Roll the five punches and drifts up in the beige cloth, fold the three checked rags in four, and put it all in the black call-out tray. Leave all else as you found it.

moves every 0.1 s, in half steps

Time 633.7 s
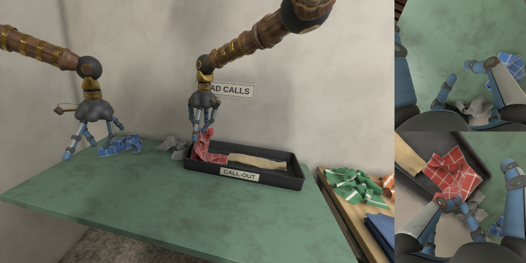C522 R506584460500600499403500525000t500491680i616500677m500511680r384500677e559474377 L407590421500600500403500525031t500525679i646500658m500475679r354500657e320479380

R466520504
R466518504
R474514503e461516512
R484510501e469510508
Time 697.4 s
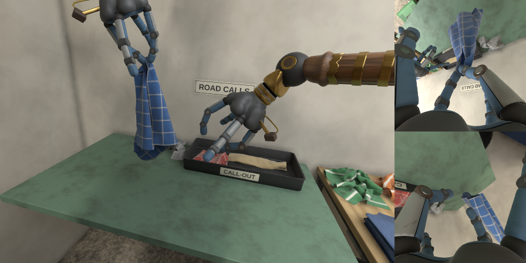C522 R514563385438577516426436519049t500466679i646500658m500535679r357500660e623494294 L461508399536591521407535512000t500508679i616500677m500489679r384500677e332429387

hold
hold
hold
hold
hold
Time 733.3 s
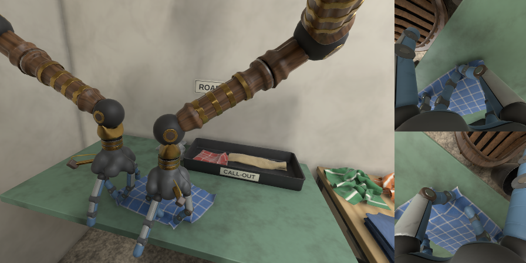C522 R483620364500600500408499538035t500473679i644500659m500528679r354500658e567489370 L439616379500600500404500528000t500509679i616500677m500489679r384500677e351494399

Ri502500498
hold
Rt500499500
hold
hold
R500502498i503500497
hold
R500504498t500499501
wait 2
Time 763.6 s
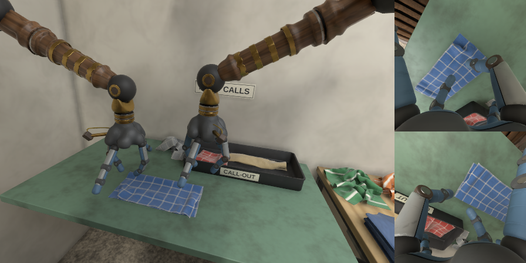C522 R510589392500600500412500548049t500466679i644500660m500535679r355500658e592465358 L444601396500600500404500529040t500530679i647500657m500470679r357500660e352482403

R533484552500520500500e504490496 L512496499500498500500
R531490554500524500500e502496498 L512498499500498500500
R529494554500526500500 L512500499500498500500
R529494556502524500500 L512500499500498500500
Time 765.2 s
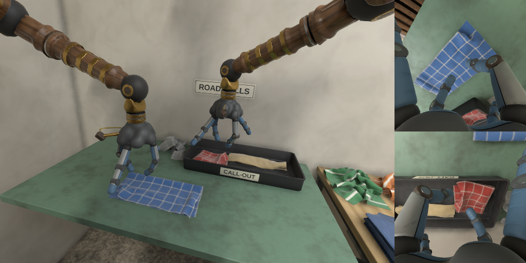C522 R530586436500600499449501586049t500466679i644500660m500535679r355500658e587468362 L452601396500600500403500526040t500530679i645500658m500470679r357500660e359485405

hold
hold
R500500500502494500500t500496500m500504500 L504500498t500499500m500501500r498500498
R500502504502486500500t500495500m500505500 L508500498t500496499i499500500m500506498r499500499
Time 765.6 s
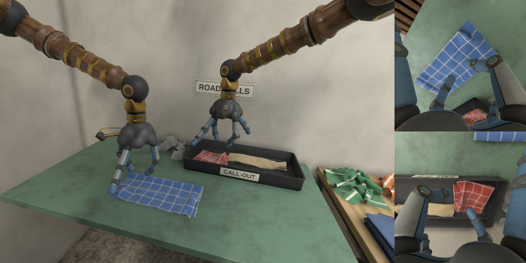C522 R530586436500600500446500584053t500464679i644500660m500536678r355500658e587468362 L453601396500600500403500526040t500530679i645500658m500470679r357500660e359485406

R498502508500478500500t500495500 L514500497500498500500t500499500i501500499m500501500r497500497
R495504512500472498500 L520498495i502500498r495500496
R495506514502468498500 L522500495
R495508512502468500500 L522500497r496500496
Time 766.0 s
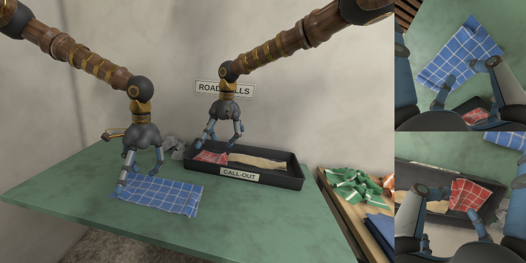C522 R529587439500600500429500570060t500460679i644500660m500539679r355500658e585470363 L457601396500600500403500525037t500529679i644500660m500472679r354500658e363486407

R495508510500468500500e481512513 L522500495502500498500r499500499
R495508510500468500500e481510513 L520500493e522504505
R495508510502468500500e483514511 L520500493
R496512508502468500500t500497500m500503500e483516511 L522500495
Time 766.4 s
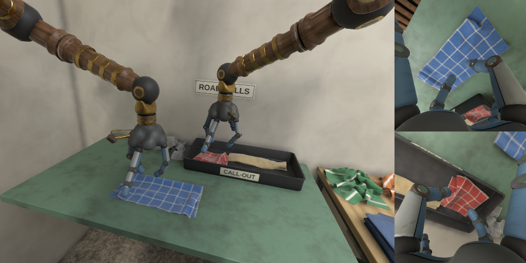C522 R528590442500600500414500550060t500460679i644500660m500539679r355500658e582471365 L462601395500600500403500525038t500529679i644500660m500472679r354500657e367487408

R498514506500470500500t500496500m500504500 L524502493
R496516506500474500500 L528502496
R494524508502480500500 L534504494
R492532508502486500500 L539504492
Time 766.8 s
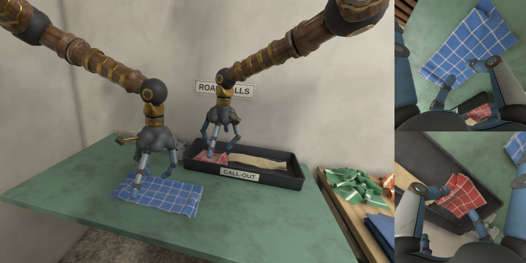C522 R527595444500600500406500534067t500456679i644500660m500543679r355500658e580475366 L469602394501600500403500525038t500529679i644500660m500472679r354500657e373490409

R492536506500488498500 L541506490
R494538506500488498500t500501500i502500498 L540508492e544514504
R496540504502490500500t500504499i501500499m500495499r502500502 L539508492e542510504
R496540500502494500500t500501500i502500498m500500501r499500500 L534508494e538512502
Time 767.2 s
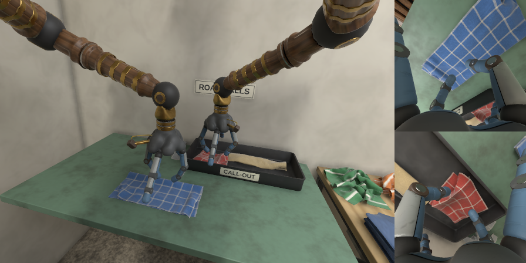C522 R526604445500600500403500526064t500458678i643500660m500542678r355500658e575481368 L478604393500600500403500525038t500529679i644500660m500472679r354500657e382493410

R498540498i504500496m500500501 L533510492e534512502
R498538498m500502501 L528508494e530514500
R498530498 L518506495e520512499
R498520500 L510506497e512504501
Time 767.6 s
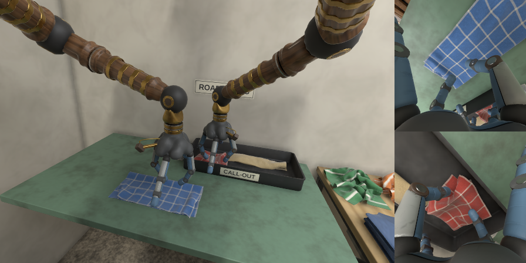C522 R526612446500600500403500525066t500458679i643500660m500543679r355500659e572487368 L483606392500600500403500525038t500529679i644500660m500472679r354500657e388495410

R498510498 L504502498e506506498
Le502504498
hold
hold
R498498498t500503500i503500497m500496499
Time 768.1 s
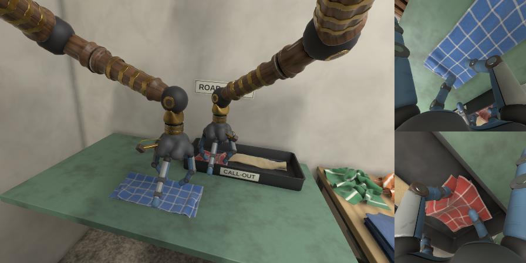C522 R525613445500600501403500525066t500458679i643500660m500543679r355500659e572488368 L483606392500600500403500525038t500529679i644500660m500472679r354500657e389496410

R496498498t500508500m500490499
R494498500t500512500m500487500
R492498500500498500500t500512500m500488500
R492498500t500503499i503500497m500496499r499500499
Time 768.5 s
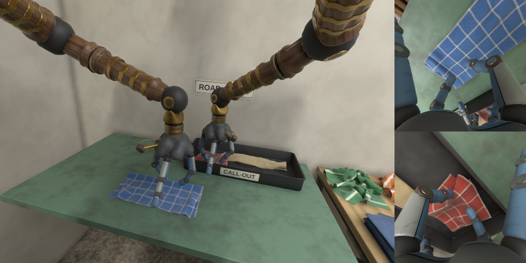C522 R524613446500600501403500525047t500467679i642500661m500533679r355500659e571488368 L483606392501600500403500525038t500529679i644500660m500472679r354500657e389496410

R492498500t500506497i501500499m500491496r502500501
R492498500t500501500i504500496m500499500r499500499
R492498500t500505499i503500497m500494498r499500499
R492498500t500506498i500500499m500491497r501500500
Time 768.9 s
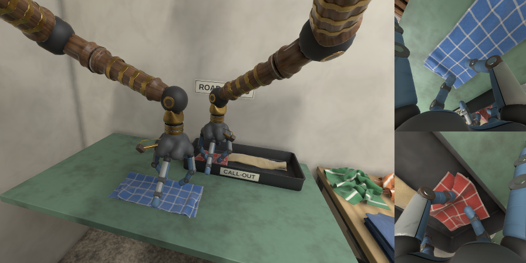C522 R523613446500600501403500525035t500472678i641500662m500527678r358500661e570489369 L483606392501600500403500525038t500529679i644500660m500472679r354500657e389496410

R492498498t500500501i505500495m500501501r496500496
R494498498498500500500t500499501i506500495m500501501r496500496
Rt500502500i504500496m500497499r496500497
R496498500t500499501i506500494m500503502r494500494
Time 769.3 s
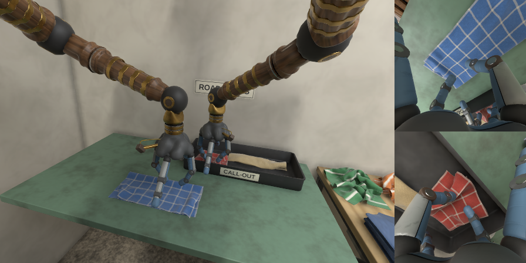C522 R522613446500600500403501525031t500474678i641500662m500525677r360500663e569489369 L483606392501600500403500525038t500529679i644500660m500472679r354500657e389496410

R498498498r495500496
Rr496500496
hold
Rr499500499
hold
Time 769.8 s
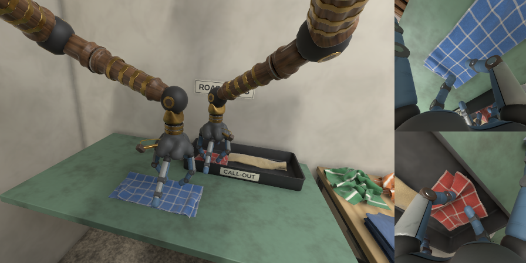C522 R521613446500600500403500525034t500473679i645500657m500527679r354500657e569489369 L483606392501600500403500525038t500529679i644500660m500472679r354500657e389496410

hold
R498500498
R498502498
R498506498502500502500
R500508498
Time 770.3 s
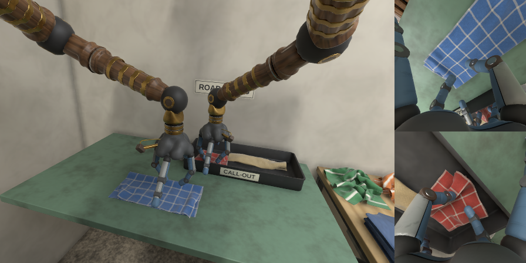C522 R521614446500600500403499525034t500473679i645500657m500527679r354500657e569490369 L483606392501600500403500525038t500529679i644500660m500472679r354500657e389496410

R500510498
R498510498e486508505
R498508498
hold
